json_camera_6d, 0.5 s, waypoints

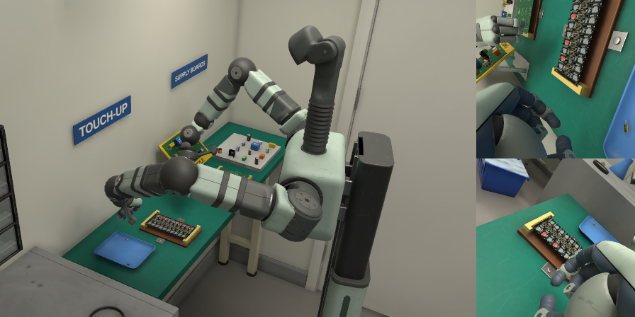R -160 122 1764, 13 91 39, -31 41 -85, 5, tips 14 27 90, 15 52 92, 5 36 62, -8 34 55. L -342 178 1598, -44 68 59, -54 32 -78, 4, tips 14 -27 91, 15 -52 92, 5 -36 62, -8 -34 55. Base. Camera 1049, 8 -87 -49
{"right": {"position": [-0.160, 0.122, 1.764], "rotation": [0.941, 0.016, -0.338, -0.314, 0.413, -0.855], "gripper": 0.005, "thumb": [0.014, 0.027, 0.090], "index": [0.015, 0.052, 0.092], "middle": [0.005, 0.036, 0.062], "ring": [-0.008, 0.034, 0.055]}, "left": {"position": [-0.342, 0.178, 1.598], "rotation": [0.715, 0.660, -0.229, -0.543, 0.319, -0.777], "gripper": 0.004, "thumb": [0.014, -0.027, 0.091], "index": [0.015, -0.052, 0.092], "middle": [0.005, -0.036, 0.062], "ring": [-0.008, -0.034, 0.055]}, "base": [0.000, 0.000, 0.000]}

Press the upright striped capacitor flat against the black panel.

{"right": {"position": [-0.229, 0.163, 1.698], "rotation": [0.914, 0.227, -0.336, -0.399, 0.347, -0.849], "gripper": 0.004, "thumb": [0.014, 0.027, 0.091], "index": [0.015, 0.052, 0.092], "middle": [0.005, 0.036, 0.062], "ring": [-0.008, 0.034, 0.055]}, "left": {"position": [-0.342, 0.178, 1.598], "rotation": [0.715, 0.660, -0.229, -0.542, 0.319, -0.777], "gripper": 0.004, "thumb": [0.014, -0.027, 0.091], "index": [0.015, -0.051, 0.092], "middle": [0.005, -0.037, 0.062], "ring": [-0.008, -0.034, 0.054]}, "base": [0.000, 0.000, 0.000]}
